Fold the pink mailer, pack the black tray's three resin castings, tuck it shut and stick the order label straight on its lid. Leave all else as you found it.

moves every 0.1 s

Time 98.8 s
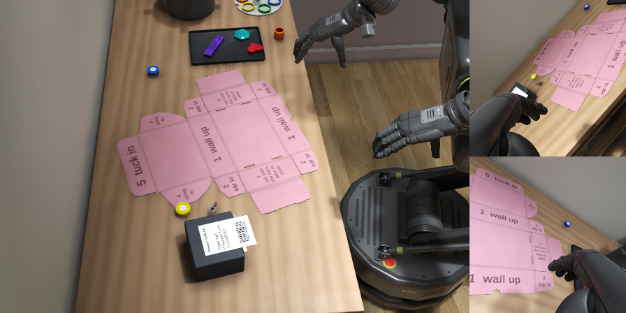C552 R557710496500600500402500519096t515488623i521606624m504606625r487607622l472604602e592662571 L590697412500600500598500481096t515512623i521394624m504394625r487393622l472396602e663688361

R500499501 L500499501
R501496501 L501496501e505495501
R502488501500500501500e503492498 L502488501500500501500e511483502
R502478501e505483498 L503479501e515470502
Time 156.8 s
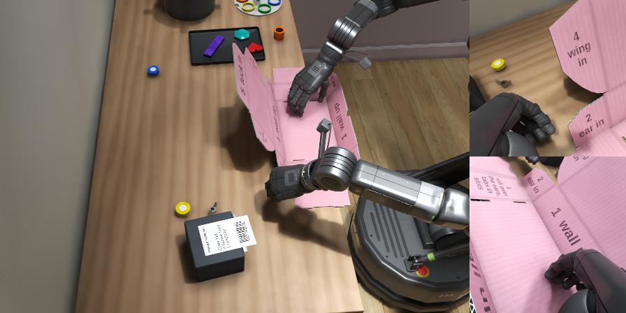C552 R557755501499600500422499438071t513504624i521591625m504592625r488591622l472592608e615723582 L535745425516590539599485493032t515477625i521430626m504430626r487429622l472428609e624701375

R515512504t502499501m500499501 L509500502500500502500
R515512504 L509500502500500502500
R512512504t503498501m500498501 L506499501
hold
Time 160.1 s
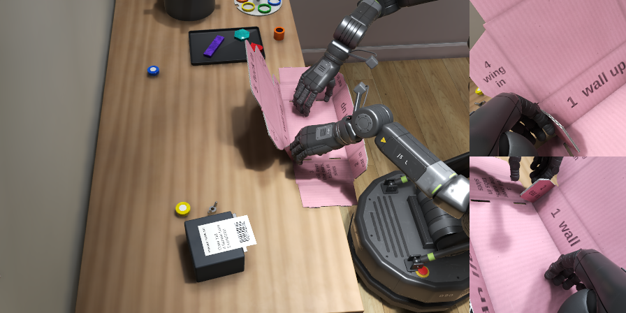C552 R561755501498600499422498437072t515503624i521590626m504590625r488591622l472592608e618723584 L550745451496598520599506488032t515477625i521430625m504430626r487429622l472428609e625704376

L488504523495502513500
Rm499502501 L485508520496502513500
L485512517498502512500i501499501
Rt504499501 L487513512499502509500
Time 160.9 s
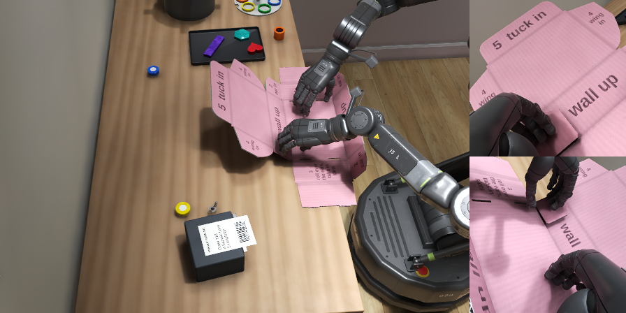C552 R561755501499600499422499437071t515504625i521590626m504590625r488591622l472592608e617723584 L542750460476596517595527484031t515477625i521430625m504431625r487429622l472428609e622712383

Rt504498500
Lm500498500
L501497499500500499500
L507483494499499494500
L515468490499498489500e494475489
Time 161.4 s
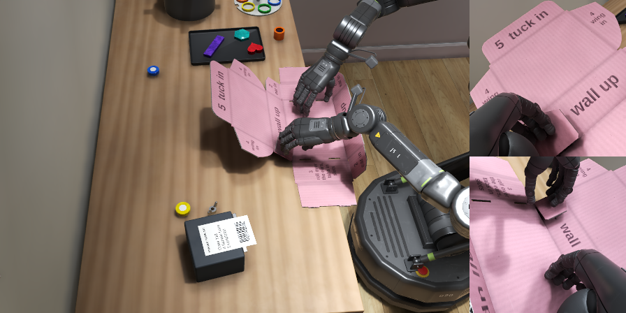C552 R561755501499600499422499437071t515504625i521590626m504590625r488591622l472592608e617723584 L543748459478596516596524484032t515477625i521430625m504429625r487429622l472428609e622711382

L522458490495498489500m500501500e492469489
L529462494491498493500e492473493
Rt503498500 L538473495491499497500
L543486495494500500500
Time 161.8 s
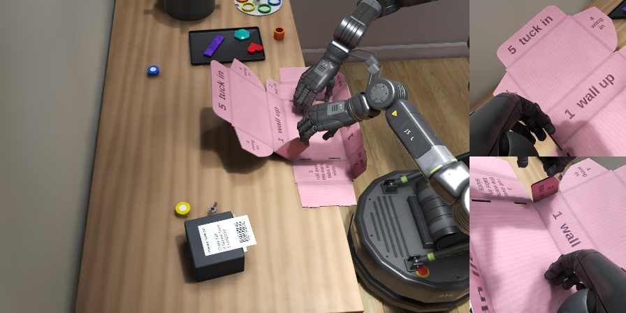C552 R561755501499600499422498437071t515504625i521590626m504590625r488591622l472592608e617723584 L556734455488599507598513485032t515477625i521430625m504430625r487429622l472428609e620701378

Rt503498500 L532495496
Rt503498499 L515498498
L503500500
Rm500502502
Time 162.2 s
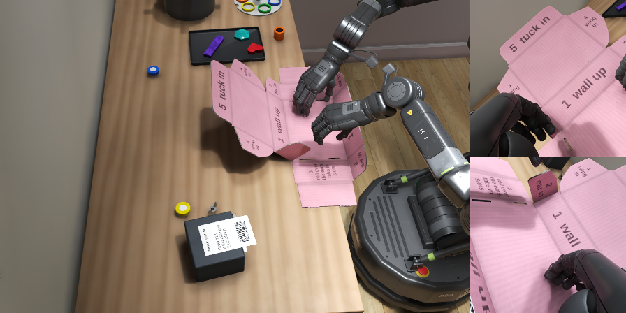C552 R561755501499600499422498437072t515503624i521590626m504590625r488591622l472592608e617723584 L562733454487599506598514485032t515477625i521430625m504430625r487429622l472428609e623701375

Rt503498500
hold
hold
R503512502501500498500m500503501
Rt503498501 L499500500
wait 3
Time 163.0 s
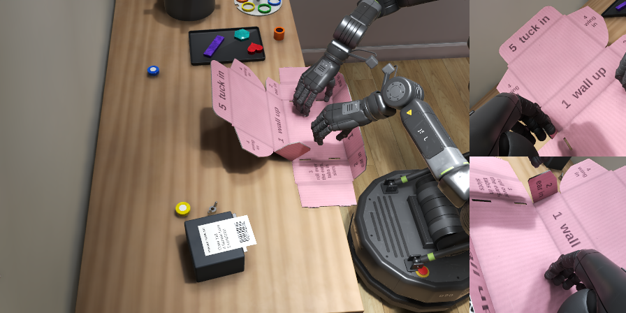C552 R561755501499600499422498437071t516504624i521590626m504590625r488591622l472592608e617723584 L562733454487599506598514485032t515477625i521430625m504430625r487429622l472428609e623701375

Rt502498500
L499499501499502499500t500505500i500495500m500495500r500495500l500494500
L498496502497508498500t500510500i500489500m500489500r500489500l500489500
L495495503495514496500t500515500i500485500m500484500r500485500l500484500
L491496505493520494500t500518500i500483500m500483500r500483500l501487499
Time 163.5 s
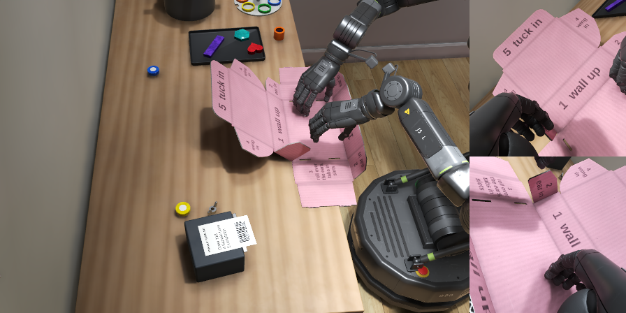C552 R561755501499600499422499437071t515504624i521590626m504590625r488591622l472592608e617723584 L561732454490599503596510476051t515486625i521420626m504420625r487419622l472416609e622699375

L488498506492523493500t500519500i500483500m500482500r500483500l501488497
Rt502497500 L486500507492524493500t500517499i499487500m500484500r500486499l500489496
L486501507492524494500r500489499
L487501507492524494500i500494500
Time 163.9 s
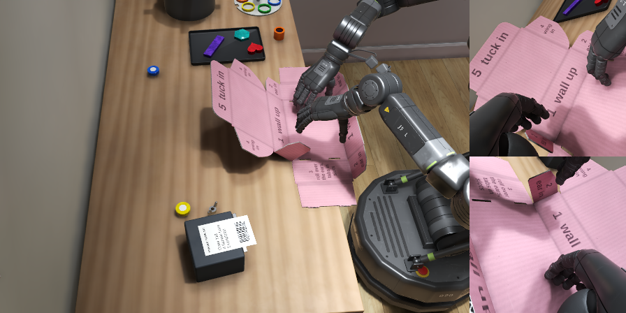C552 R561755501499600499422499437071t515503624i521590626m504590625r488591622l472592608e617723584 L557732456499600494585498447091t515506624i521402626m504400626r487400621l472402605e617695379

L487501507492524493500l500497499
L487502506492524493500
Rt501497501m500504501 L487502507492524493500
L488501507492524494500
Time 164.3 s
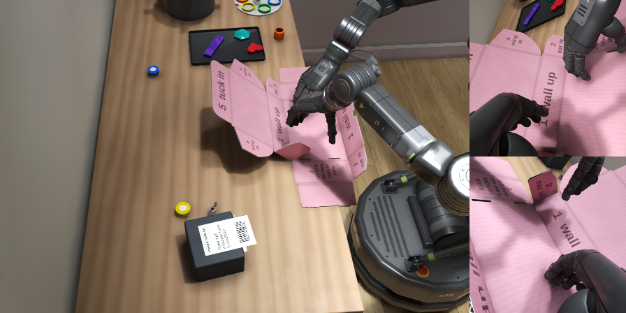C552 R561755501499600499422499437071t515503625i521590626m504590625r488591622l472592608e617723584 L552733458505598483563484424095t515508624i521398625m504399625r487397621l473400605e611692386

Rt501497500 L488501507491524494500
L488502507491524494500e482489529
L488502507492524493500
L488501507492524493500
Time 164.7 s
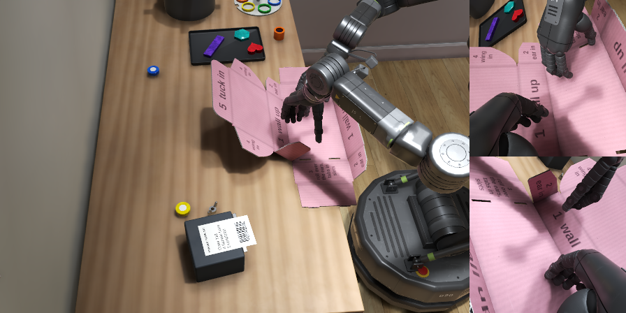C552 R561755501499600499422499437071t515503625i521590626m504590625r488591622l472592608e617723584 L547734460506595470534470411094t515508624i521398626m504399625r487397621l473400605e603688398

L489502507492524493500
L489502507491524494500
L489504506492524494500
L489505505492524494500
